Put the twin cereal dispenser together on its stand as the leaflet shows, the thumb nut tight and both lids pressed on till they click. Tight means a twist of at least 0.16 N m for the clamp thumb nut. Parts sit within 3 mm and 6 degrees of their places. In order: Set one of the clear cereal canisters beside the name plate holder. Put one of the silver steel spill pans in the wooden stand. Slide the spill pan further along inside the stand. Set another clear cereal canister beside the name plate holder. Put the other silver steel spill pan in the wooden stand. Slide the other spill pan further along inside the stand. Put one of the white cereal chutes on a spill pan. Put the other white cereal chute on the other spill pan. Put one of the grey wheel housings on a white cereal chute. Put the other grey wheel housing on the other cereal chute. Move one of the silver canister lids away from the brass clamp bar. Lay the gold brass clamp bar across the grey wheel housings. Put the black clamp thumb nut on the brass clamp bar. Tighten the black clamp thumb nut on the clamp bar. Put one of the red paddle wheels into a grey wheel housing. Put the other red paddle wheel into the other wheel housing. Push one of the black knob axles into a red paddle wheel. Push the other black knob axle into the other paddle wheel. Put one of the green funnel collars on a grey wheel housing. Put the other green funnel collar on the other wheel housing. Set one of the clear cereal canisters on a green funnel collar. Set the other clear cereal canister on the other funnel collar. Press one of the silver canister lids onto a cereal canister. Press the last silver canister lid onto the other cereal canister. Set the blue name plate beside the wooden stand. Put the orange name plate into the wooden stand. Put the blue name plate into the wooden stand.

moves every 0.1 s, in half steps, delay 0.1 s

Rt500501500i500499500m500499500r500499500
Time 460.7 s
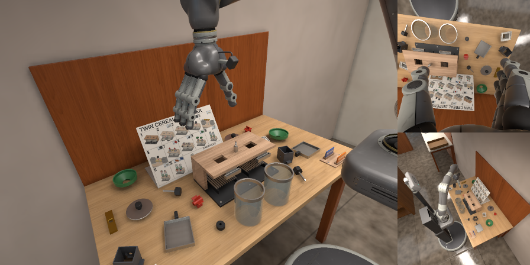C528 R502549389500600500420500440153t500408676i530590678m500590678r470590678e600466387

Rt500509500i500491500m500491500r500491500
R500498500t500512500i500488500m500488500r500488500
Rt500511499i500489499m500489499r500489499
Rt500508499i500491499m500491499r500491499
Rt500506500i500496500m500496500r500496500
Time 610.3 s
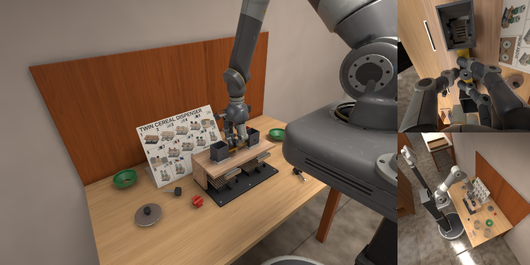C528 R530611444500600500473500596025t500479675i530493674m500528679r470495674e554451413

R496500504500610500500
R498500504500610500500
R499500506500608498500
R499500506500610498500e466504479
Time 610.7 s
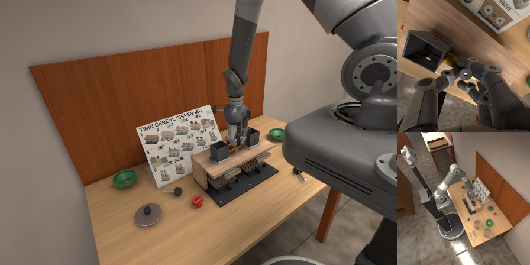C528 R529611444500600500553500585025t500479675i530493674m500528679r470495674e546451408

R500500504502610500500
R502500504502610500500
R502500504500610500500
R504500504500610500500
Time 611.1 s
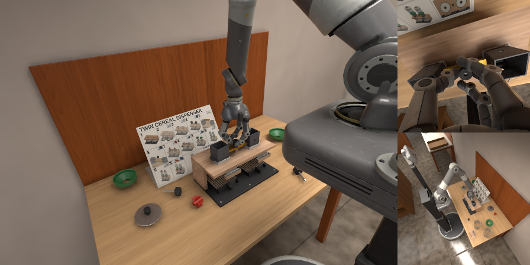C528 R529611445501600500596499527025t500479675i530493674m500528679r470495674e538453403

R504500502502610500500
R504500502502608500500
R504500500500594500500
R504500500500576500500
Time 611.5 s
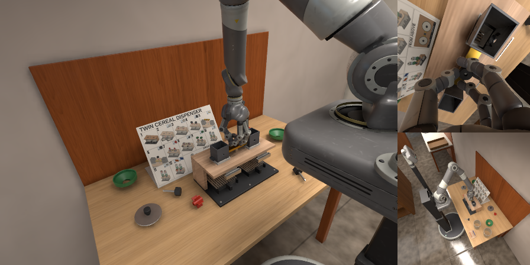C528 R529611446501600500580500439025t500479675i530493674m500528679r470495674e529456396

R504500500500564500500
R504500498500556500500e483508485
R502500498500538500500
hold
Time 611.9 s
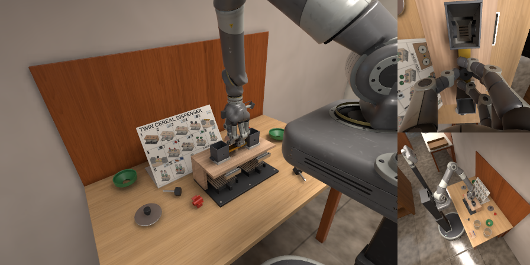C528 R529611446501600500547499412025t500479675i530493674m500528679r470495674e523459392

hold
R502498496502500500500t500513495m500484496
R502494496502500502500t500506498m500493498
R502480496t500499500m500501500
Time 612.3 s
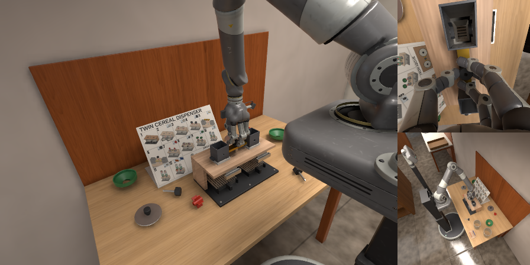C528 R529611446501600500541500409026t500479675i530493674m500528679r470495674e523459392

R502468496500492500500t500499500i500502500m500502500r500502500
R502462496500452500500t500498499i500504500m500503500r500504500
R502470496500408500500t500493500i500513502m500506500r500512502
R502484500500388500500t500487500i500530503m500510499r500526503
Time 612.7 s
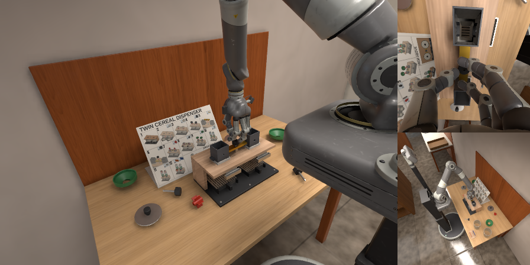C528 R529605445500600501555500417029t500478675i530495674m500529679r470497674e527454390

R500496500500386498500t500490501i500527504m500506499r500522503
R500500498500386498500t500496500i500521502m500500499r500521502
R500500498498386500500i500511501m500495499r500513501
R500498502498388500500t500501500i500506501m500493500r500508501
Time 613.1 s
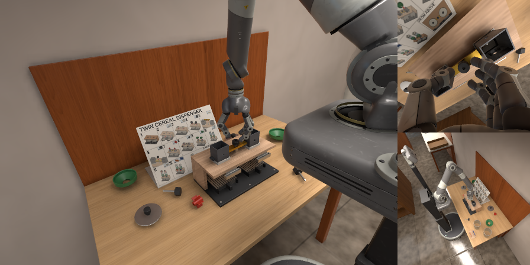C528 R530603445501600501600499500045t500467676i530525677m500536678r470524677e536449395

R500500502500388500500m500495500
R500500500500388500500
R500500498498388500500i500501500
R500500500498386500500
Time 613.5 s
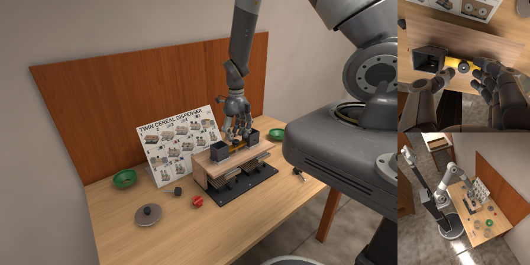C528 R530603445500600501572499569039t500468676i530529678m500530678r470529678e545447401

R500500500500388500500
R500498500500388500500e540498527
R500498500500386498500
R502500502500388500500
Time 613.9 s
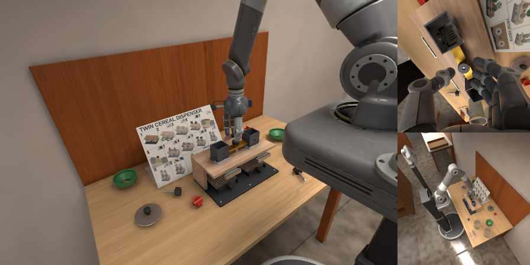C528 R530603445500600501481499598039t500468676i530529678m500530678r470529678e553446406

R500500500498388500500
R500500500498388498500
R500500500500388498500
R500500498500388500500
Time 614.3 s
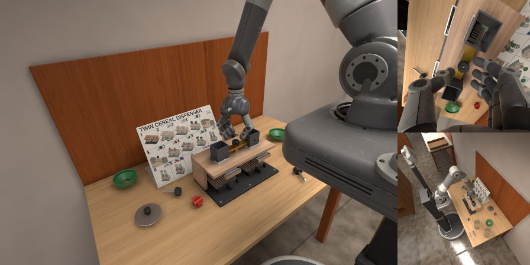C528 R530603445501600501413500548039t500468676i530529678m500530678r470529678e561446412

R500500498498388500500
R502500500498388500500
R500500502500388500500
R500500500500386500500
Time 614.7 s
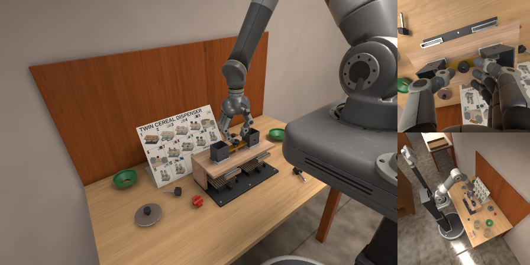C528 R530603445500600500407500464039t500468676i530529678m500530678r470529678e569448417

R500500498500388500500
R500500500500390500500
R500500502500392498500
R500500500500394500500
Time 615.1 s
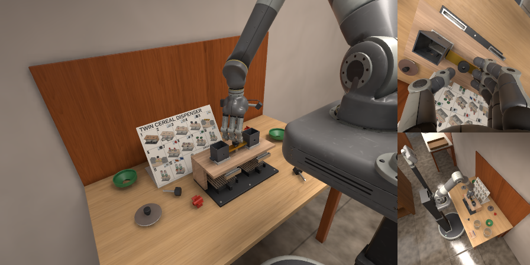C528 R530603445500600501467501406039t500468676i530529678m500530678r470529678e576450421

R500502500500396500500
R502500500500396500500
R500500498500396500500e555530531
R500510500500422500500e556544539
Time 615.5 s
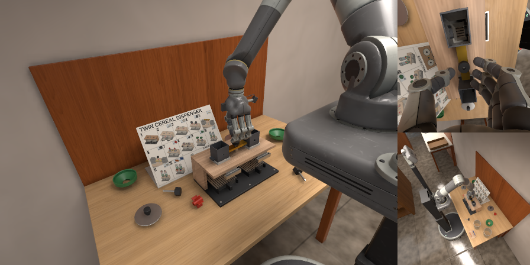C528 R530603445500600501546500411039t500468676i530529678m500530678r470529678e583453425

R500530502500464500500e521540534
R500538500
R498530498
R500518500
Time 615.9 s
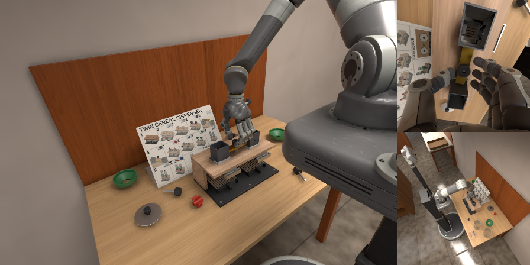C528 R530608445500600500568500427039t500468676i530529678m500530678r470529678e589461432

hold
hold
hold
hold
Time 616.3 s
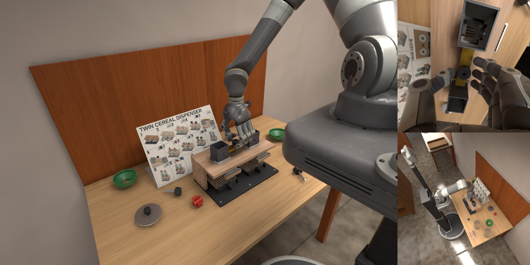C528 R530611445500600501568500426039t500468676i530529678m500530678r470529678e588463433

Rt500505500i500495500m500495500r500495500
hold
Ri500495500m500495500
Rt500504500i500495500m500495500r500495500
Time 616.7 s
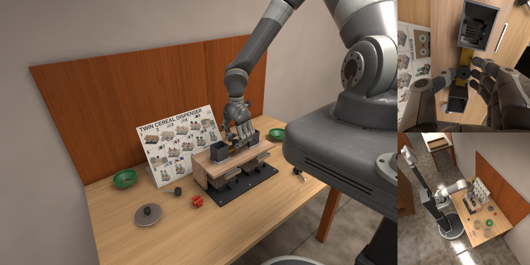C528 R530611445500600501567500426031t500472676i530525678m500526678r470525678e588462433

Rt500504500i500495500m500499500r500495500
Rt500499500i500495500
Rt500499500i500495500r500495500
Ri500495500r500495500
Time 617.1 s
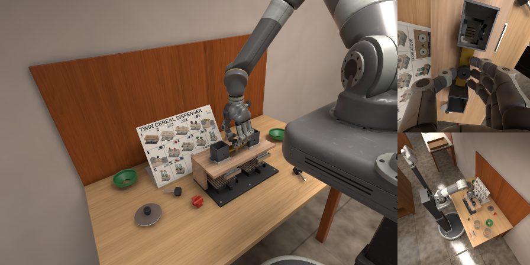C528 R530611445500600501567500426030t500473676i530520678m500526679r470520678e588462433

Ri500495500r500495500
Ri500495500r500495500
Ri500495500r500495500
Ri500495500r500495500
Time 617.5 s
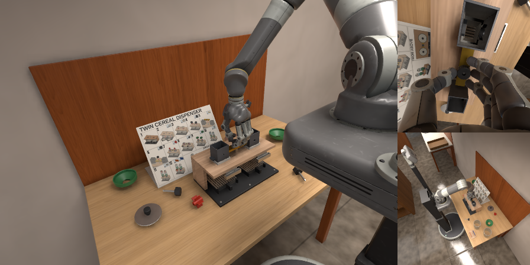C528 R530611445500600501567500426031t500472676i530514678m500526679r470514678e588462433

Ri500495500r500495500
Ri500495500r500495500
Rt500504499i500499499m500497499r500499499
Rt500511497i500496498m500493498r500497498
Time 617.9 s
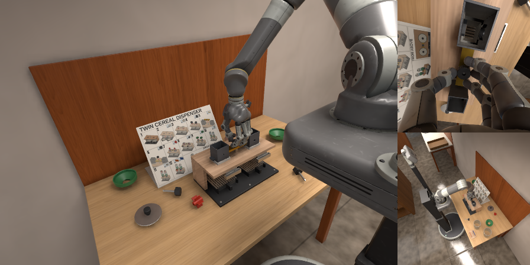C528 R530611445500600501567500426031t500472676i530508678m500526679r470509678e588462433

Rt500518494i500494497m500489497r500494497
Rt500518493i500493496m500488496r500493497
R500500500500516500500t500517493i500494497m500486496r500494497
R500500500500542500500m500485496r500496499
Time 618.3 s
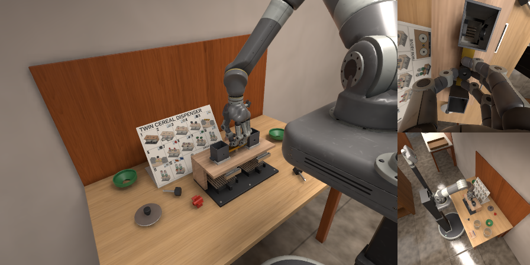C528 R529611446500600501566500425027t500477675i530502675m500526678r470503675e588463433

R502500500500568500500t500516494i500498500e473482484
R502500500500590500500r500499500e445468471
R502498500500602500500
R502498500502604500500
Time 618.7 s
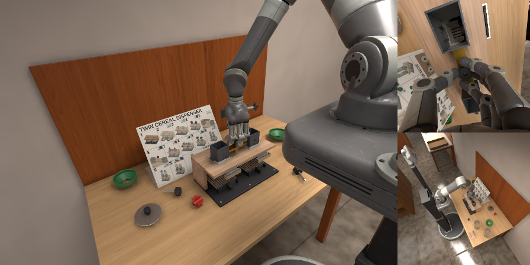C528 R529611446500600500525500403026t500477675i530500674m500527679r470500674e581459430

R504500498502604502500
R502500498500606502500i500499500m500483495
R502498498500608500500
R502500498500608500500
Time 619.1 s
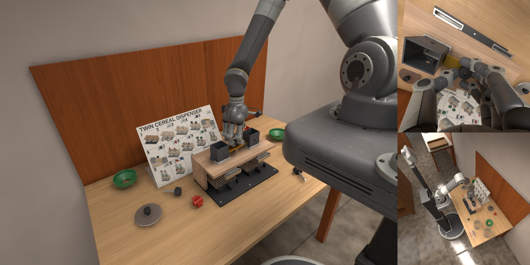C528 R530611446500600500438500421026t500478675i530499674m500527679r470500674e575455426

R500500496502608500500
R500498496502608500500
R498500496500608500500
R498500496500608500500
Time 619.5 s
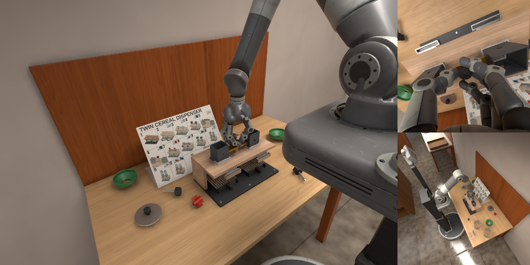C528 R531611445500600501400500493026t500478675i530499674m500527679r470500674e567453421

R498500498500608500500
R496500498500608500500
R496500498500608500500
R496500500500608500500
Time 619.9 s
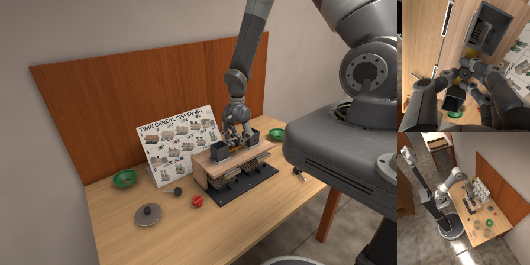C528 R530611445500600501428499570026t500478675i530499674m500527679r470500674e559451417

R496500500500608500500
R496500500500610500500
R496500502500610500500
R496500502500608500500
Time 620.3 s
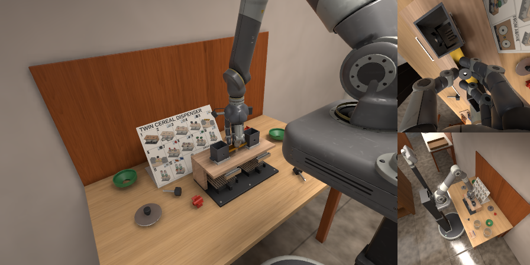C528 R530611444500600501504499600026t500478675i530499674m500527679r470500674e551451412

R498500502500608500500
R498500502500608500500
R498500504500608500500
R500500504500608500500t500515495m500482494
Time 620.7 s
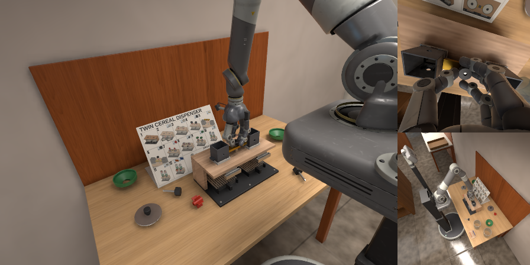C528 R529611445500600501577499563026t500478675i530499674m500527679r470500674e543451406

R500500504500608502500
R500500504500608502500
R502500502500606500500
R502500502500608500500
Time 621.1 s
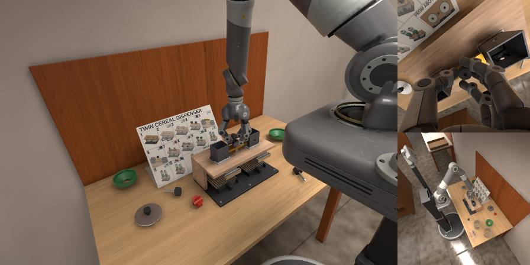C528 R529611445500600501600500495026t500478675i530499674m500527679r470500674e535454401

R502500502500602500500
R502500502500584500500
R504500500502566500500
R504500500502558500500e483508485
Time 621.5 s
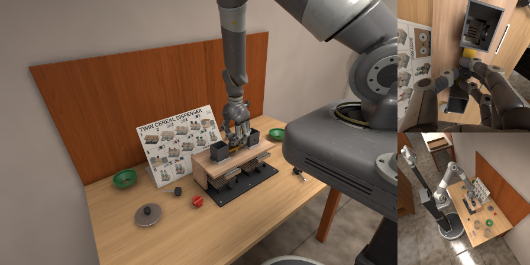C528 R529611446500600500565500424026t500478675i530499674m500527679r470500674e526457394

R502500500500548500500
R502500500500524500500
R502500498500506500500
Ri500499500m500480494r500499500
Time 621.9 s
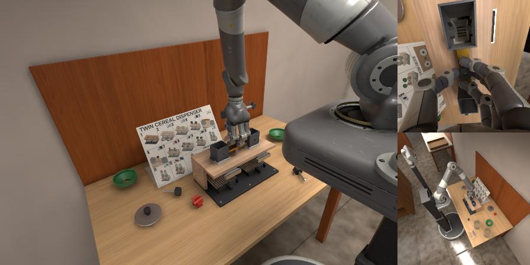C528 R529611446500600501541500409026t500478675i530499674m500527679r470500674e523459392

hold
Rt500509497m500488497
R502498498t500502500i500501500m500498500r500501500
R502490498t500499500i500502500m500501500r500502500
R502478498500500500500t500498499i500504500m500502499r500504500
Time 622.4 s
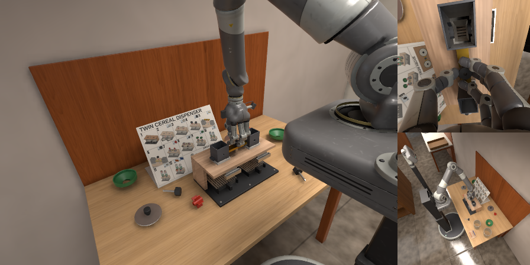C528 R529611446500600500541500409028t500476676i530498674m500528679r470500674e523459392

R500468498500484500500t500497499i500505500m500504499r500505500
R500468496500440500500t500494499i500510501m500506499r500510501
R502476498500406500500t500491500i500524503m500508500r500520503
R502488500500396500500t500494500i500521503m500503500r500522503
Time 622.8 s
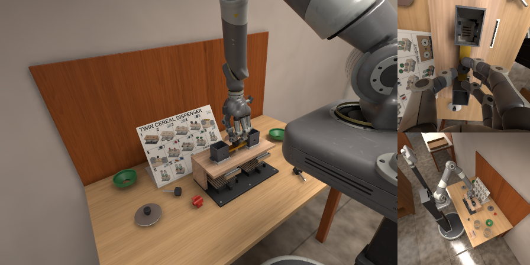C528 R529604445500600501566501425037t500472675i530506674m500533678r470507674e527454390

R502496500500394498500t500498501i500518503m500499500r500518503
R500500500500394498500m500495500
R498500500498394500500i500505501m500495500r500505501
R500500500498394500500i500503500
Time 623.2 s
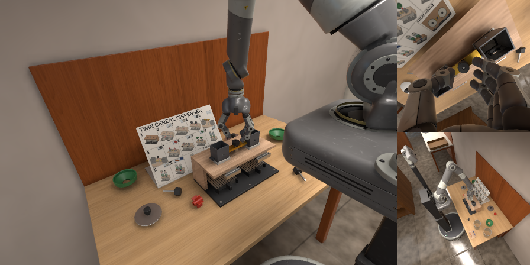C528 R530604445501600501600499498041t500468676i530527678m500532678r470528678e536449395

R502500500500394500500
R500500500500394500500
R500498500498394500500
R500498500498394500500
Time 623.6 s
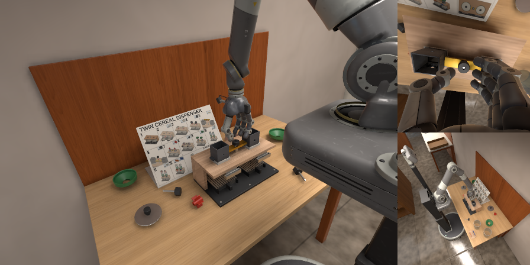C528 R530604445500600501569499572038t500469676i530529678m500530678r470529678e544447401

R500500500500394500500
R500500500500396500500
R500500500500396500500
R500500500500394500500
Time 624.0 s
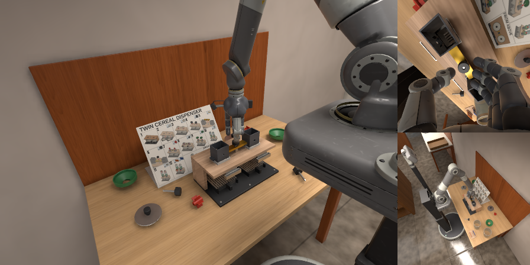C528 R530603445500600501494499600038t500469676i530529678m500530678r470529678e551446406

R502500500498394498500
R500500500498394498500
R500500500500394500500e540504525
R500500500500396500500
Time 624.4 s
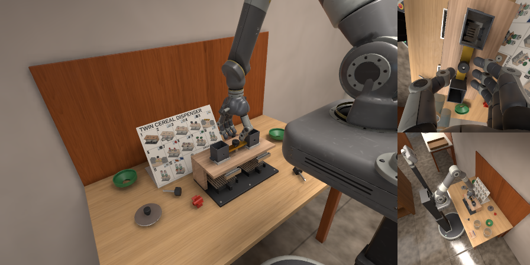C528 R530603445500600501429500571038t500469676i530529678m500530678r470529678e558446410

R502500500500396500500
R500500500500394500500
R500500500498394498500
R500500500498394498500
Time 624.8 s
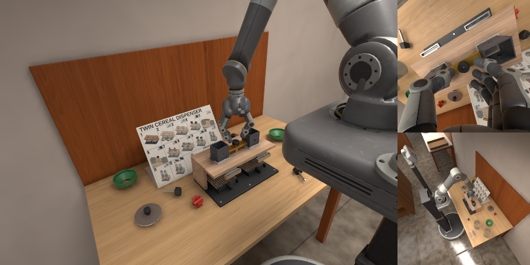C528 R530603445500600501400500496038t500469676i530529678m500530678r470529678e567447415

R500500500500394500500
R500500500500394500500
R500500500500394500500
R500500500500394500500
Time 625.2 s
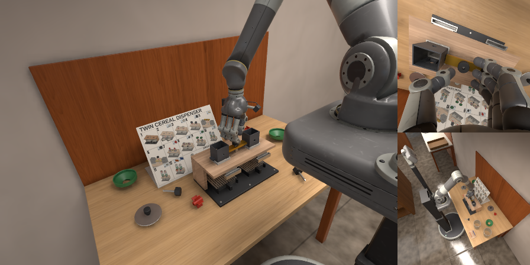C528 R530603445500600501444501417038t500469676i530529678m500530678r470529678e574449420

R500500500500396500500
R500500500500396500500
R500500500500394500500
R500500500500396498500
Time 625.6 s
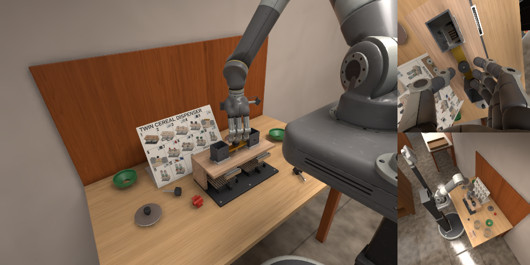C528 R530603445500600501521501402038t500469676i530529678m500530678r470529678e581452424

R500506500500412498500
R500524500500452500500
R500536500500486500500
R500532500
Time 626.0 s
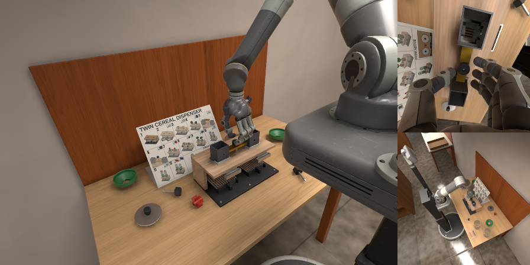C528 R530607445500600501567500426038t500469676i530529678m500530678r470529678e584456428

R498522500
R500510500
hold
hold
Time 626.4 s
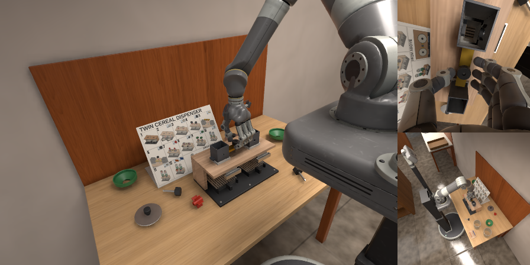C528 R530611445501600501567500426038t500469676i530529678m500530678r470529678e582459431

Rt500502500i500499500m500498500r500498500
Rt500506500i500496500m500495500r500495500
Rm500495500
Rt500506500i500496500m500495500r500495500
Rt500506500i500496500m500495500r500495500
Rt500500499i500496500m500500499r500495500
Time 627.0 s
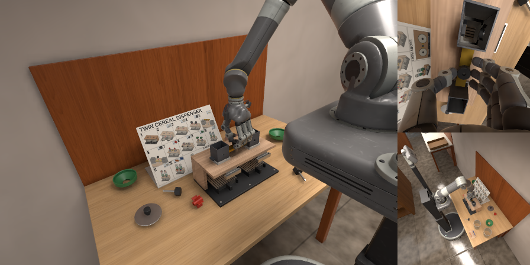C528 R530611445501600501567500426029t500474676i530526678m500526678r470524678e582459430

Rt500500499i500496500m500500499r500495500
Ri500496500r500495500
Ri500496500r500495500
Ri500496500r500495500
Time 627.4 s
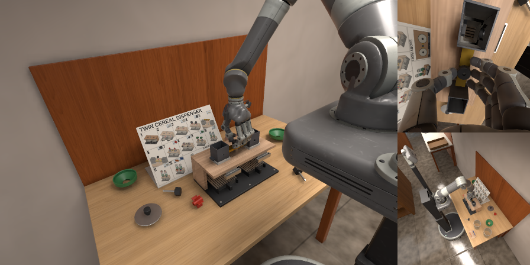C528 R530611445501600501567500426030t500473676i530521678m500526678r470518678e582459430

Ri500496500m500500501r500495500
Ri500496500r500495500
Ri500496500r500495500
Ri500496500m500500499r500495500
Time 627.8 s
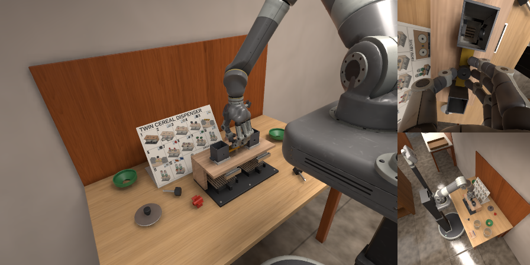C528 R530611445501600501567500426030t500473676i530516678m500527679r470513678e582459430

Ri500495500r500495500
Ri500495500r500497500
Ri500495500
Ri500495500
